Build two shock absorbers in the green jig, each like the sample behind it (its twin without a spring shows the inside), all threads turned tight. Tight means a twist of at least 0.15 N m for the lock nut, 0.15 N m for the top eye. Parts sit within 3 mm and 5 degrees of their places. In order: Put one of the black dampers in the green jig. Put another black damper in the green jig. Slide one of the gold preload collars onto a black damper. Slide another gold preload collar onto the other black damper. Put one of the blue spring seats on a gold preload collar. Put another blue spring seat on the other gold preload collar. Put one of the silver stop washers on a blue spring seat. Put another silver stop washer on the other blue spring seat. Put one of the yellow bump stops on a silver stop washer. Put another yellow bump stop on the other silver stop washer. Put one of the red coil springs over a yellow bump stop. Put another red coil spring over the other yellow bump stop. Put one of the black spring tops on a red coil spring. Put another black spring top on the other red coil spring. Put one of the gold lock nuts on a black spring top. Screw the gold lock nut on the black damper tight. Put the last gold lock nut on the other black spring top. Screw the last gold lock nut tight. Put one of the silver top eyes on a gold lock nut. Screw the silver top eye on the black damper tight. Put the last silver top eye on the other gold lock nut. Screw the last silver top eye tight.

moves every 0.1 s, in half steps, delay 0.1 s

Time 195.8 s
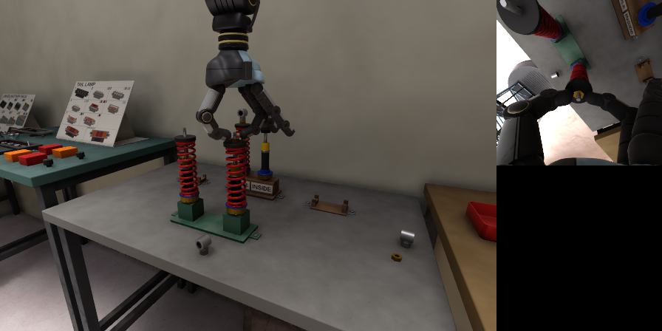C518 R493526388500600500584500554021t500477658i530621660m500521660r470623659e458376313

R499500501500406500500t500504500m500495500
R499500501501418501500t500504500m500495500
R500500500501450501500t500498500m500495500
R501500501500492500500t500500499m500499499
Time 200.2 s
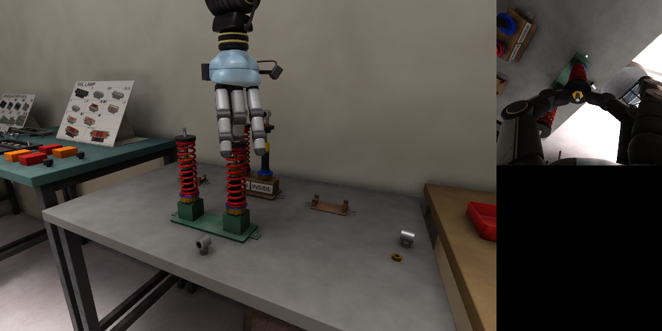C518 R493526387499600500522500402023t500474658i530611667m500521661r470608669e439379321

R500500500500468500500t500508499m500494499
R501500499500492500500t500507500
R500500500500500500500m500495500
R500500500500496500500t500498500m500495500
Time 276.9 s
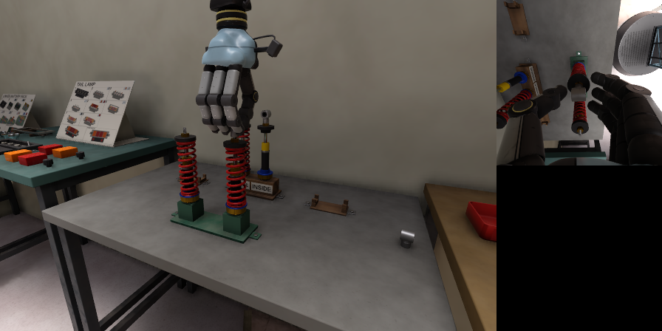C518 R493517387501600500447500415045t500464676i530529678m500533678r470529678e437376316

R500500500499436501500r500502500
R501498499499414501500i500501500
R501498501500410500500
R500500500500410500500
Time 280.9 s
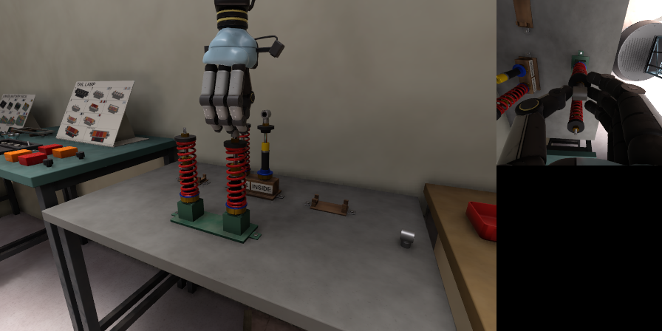C518 R493516388501600500457500410022t500477676i530520678m500522678r470521678e493380294

Rt500505497i500500499m500497498r500501499
Rt500510495i500495498m500494497r500497498
R500500500500506500500m500494498
R501500501501540501500t500510497i500494499m500491498r500495499
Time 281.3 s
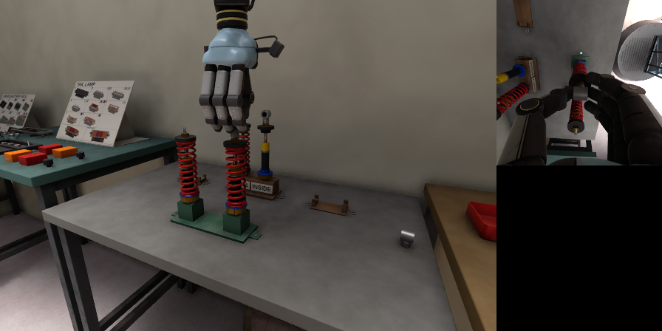C518 R493517388501600500456500410020t500480674i530519677m500523677r470521676e493380294

R501500501501576501500t500508498
R503498500500592500500
R501498499500594500500t500508498i500498500m500488497r500498500
R500500497500596500500t500509497r500498500
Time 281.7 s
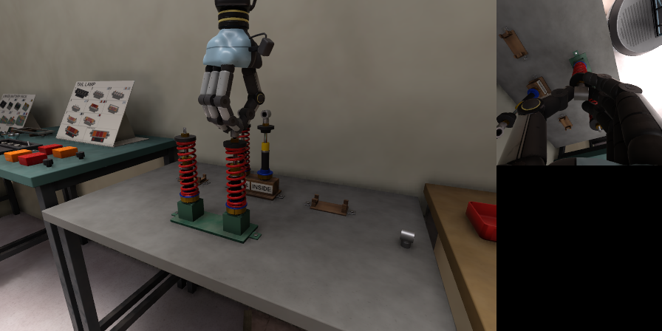C518 R494516388500600500416500446019t500481674i530514676m500524678r470517676e487378296

R500500497500596500500i500498500m500487497r500498500
R500500500501594499500r500498500
R500500497501594499500t500509497
R500500497500594500500i500499500m500486496
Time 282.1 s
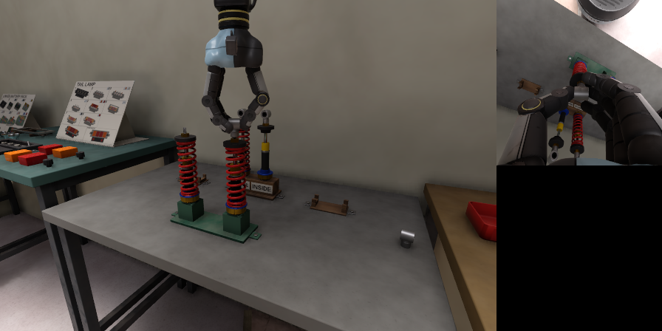C518 R494516388500600501401500515019t500482674i530513676m500524679r470514676e479376298

R500502497500592500500
R499502499500592500500
R497500497500590500500
R499502499500590500500
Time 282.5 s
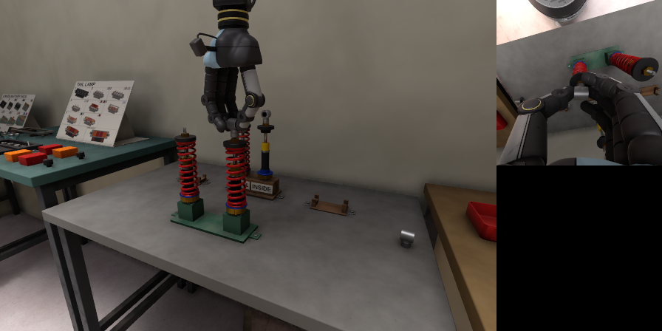C518 R493516387500600501434500575019t500481674i530512676m500524679r470514676e472374300

R499502499500590500500
R497502500500590500500
R497502500500592500500
R500502500500592500500
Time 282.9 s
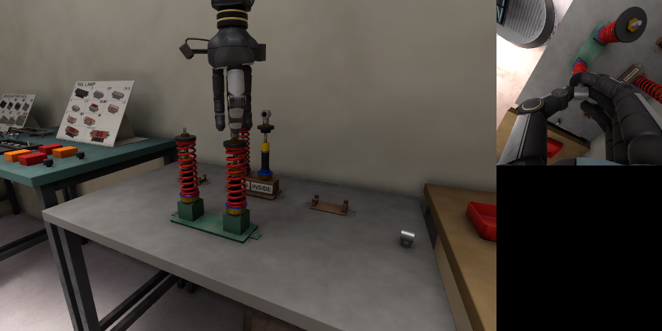C518 R493516387500600500495499600019t500481674i530512676m500524679r470514676e467373302

R500502500500590500500
R499502501500590500500e481500509
R499502501500590500500
R499502501500590500500
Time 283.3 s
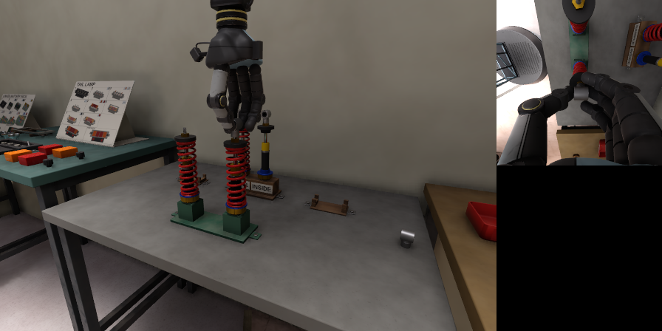C518 R493516387500600500560500580019t500481674i530512676m500524679r470514676e462373304

R499502501499590499500
R499502501499592499500
R501502501501592499500
R501502501501590499500i500499500m500485496r500499500
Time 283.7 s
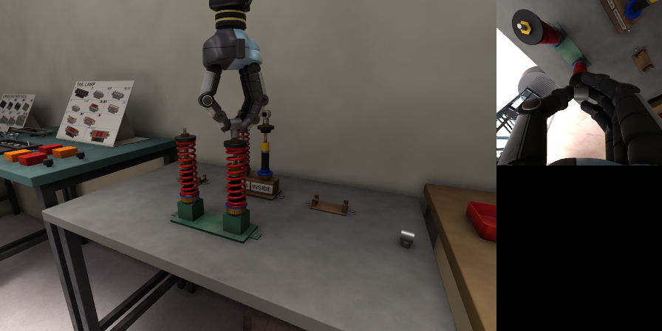C518 R492517388500600500597500524019t500481674i530512676m500524679r470514676e456373307

R501502501500590500500
R501502501500590500500
R501502501500592500500
R500502500500592500500
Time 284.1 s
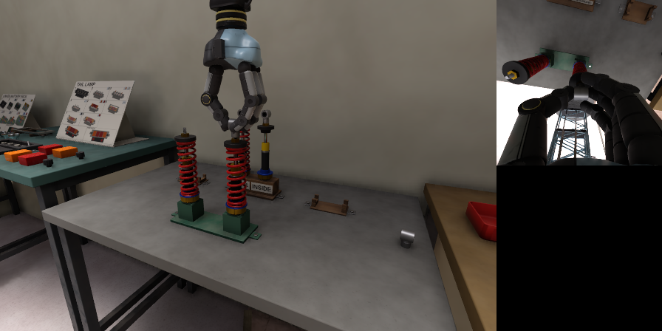C518 R492516388500600500591500458019t500481674i530511676m500524679r470513676e451373309

R501502501501590499500
R503502500501590499500e481502509
R503502500500590500500
R503502500500592500500
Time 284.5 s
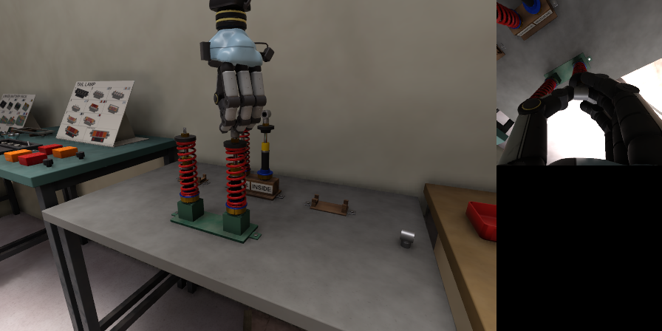C518 R493517388500600501544500410019t500481674i530511676m500523679r470513676e446374311

R501502501500594500500
R501502499500594500500t500506498m500491497
R502502496500594500500t500501500m500498500
R499502493501584499500t500499500i500501500m500501500r500501500
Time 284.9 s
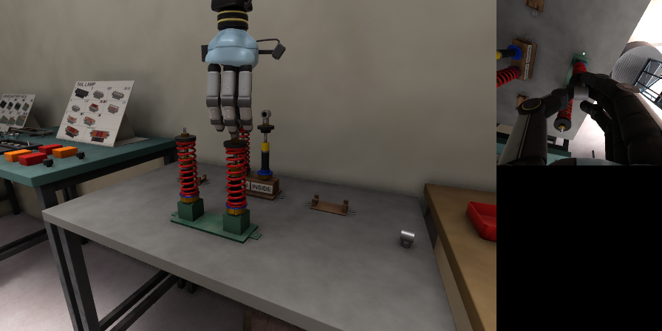C518 R493517388500600500475500403019t500481675i530511676m500524679r470513676e441375315

R497502494500548497500
Rt500499500i500502500m500501500r500502500
Ri500502500m500501500r500502500
Rt500496500i500505500m500504500r500505500
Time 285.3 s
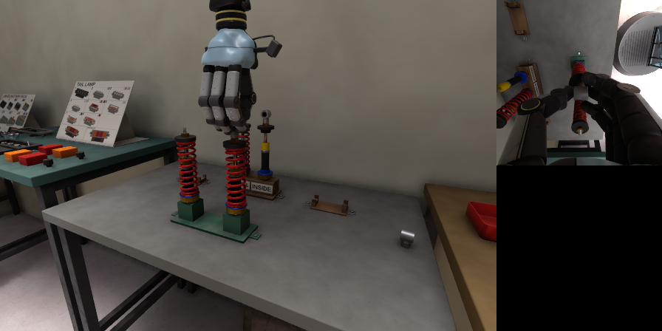C518 R493517387501600500447501415023t500479675i530512676m500525679r470514676e437376316

Rt500490500i500513501m500507499r500511501
Rt500485500i500516502m500508499r500514502
Rt500485500i500514502m500505499r500512502
Rt500493500m500501499
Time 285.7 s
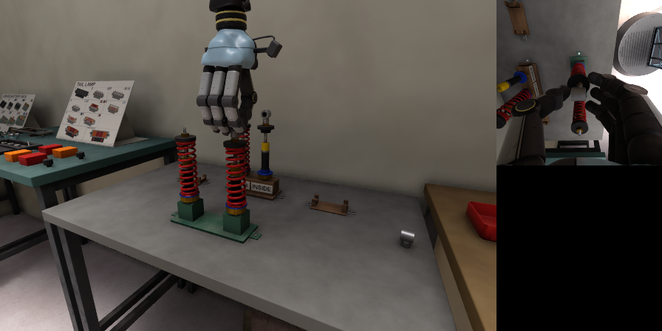C518 R493517387501600500448501415040t500469675i530525677m500532678r470526677e437376316

R500500500501494501500t500499501m500499500
R501500501499462501500t500502501r500502500
R503500500499426501500i500501500
R503500500500408500500
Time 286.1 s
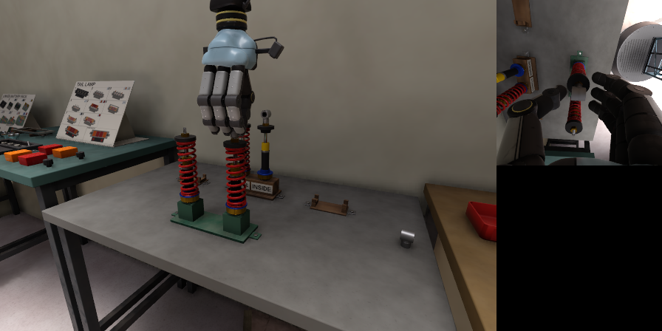C518 R493517388500600500465500406044t500465676i530531678m500532678r470531678e438376316

R501498499500406500500t500501500
R500498500500408500500
R500500500499410501500
R500500500499410501500
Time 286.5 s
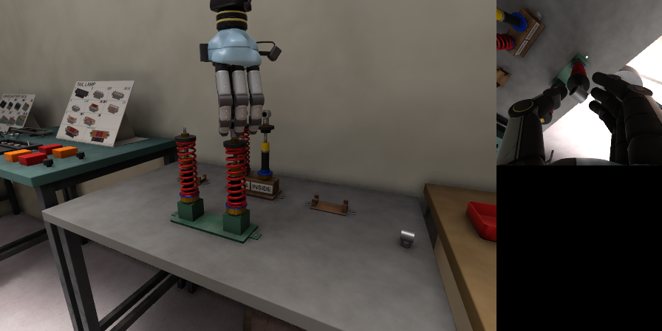C518 R493517388501600500534500406043t500466676i530531678m500532678r470531678e444374312

R501500501500410500500
R501500501500410500500
R500500500499412501500
R500500500499412501500
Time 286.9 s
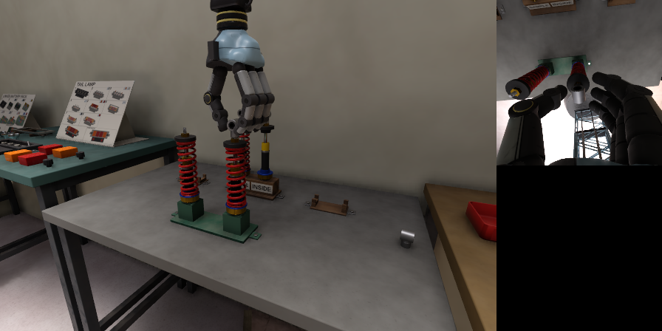C518 R493517388501600500585499448043t500466676i530531678m500532678r470531678e449374310

R500500500499410501500
R500500500501410501500
R500500500501410501500
R500500500500410500500
